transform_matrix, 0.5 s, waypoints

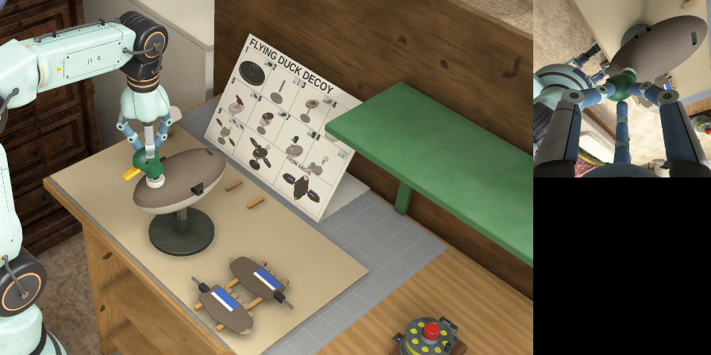R 310 22 302, 1 0 -100, 50 -86 0, 24, tips 0 -20 146, 17 10 147, -17 10 146. Base. Camera -365 -949 1268, 54 52 -66, 72 -69 6
matrix: 0.864 0.503 0.005 0.310 0.503 -0.865 0.001 0.022 0.005 0.001 -1.000 0.302; gripper: 0.024; thumb: 0.000 -0.020 0.146; index: 0.017 0.010 0.147; middle: -0.017 0.010 0.146
base: 0.000 0.000 0.000

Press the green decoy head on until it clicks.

matrix: 0.865 0.502 -0.003 0.309 0.502 -0.865 -0.004 0.009 -0.004 0.002 -1.000 0.300; index: 0.016 0.010 0.146
